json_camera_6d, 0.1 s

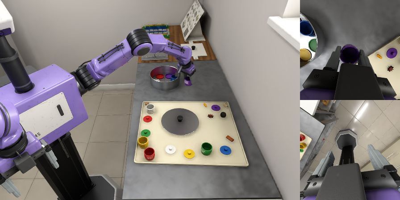R -300 199 548, 6 76 64, -67 50 -54, 94. L 239 -128 1280, 30 57 76, 67 45 -60, 49. Base. Camera 857, -6 -76 -64
{"right": {"position": [-0.300, 0.199, 0.548], "rotation": [0.738, 0.403, -0.542, -0.673, 0.504, -0.541], "gripper": 0.094}, "left": {"position": [0.239, -0.128, 1.280], "rotation": [0.685, -0.684, 0.250, 0.666, 0.449, -0.596], "gripper": 0.049}, "base": [0.000, 0.000, 0.000]}

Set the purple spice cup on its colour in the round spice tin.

{"right": {"position": [-0.300, 0.199, 0.549], "rotation": [0.738, 0.402, -0.542, -0.673, 0.504, -0.542], "gripper": 0.094}, "left": {"position": [0.208, -0.167, 1.329], "rotation": [0.603, -0.733, 0.315, 0.751, 0.389, -0.533], "gripper": 0.039}, "base": [0.000, 0.000, 0.000]}
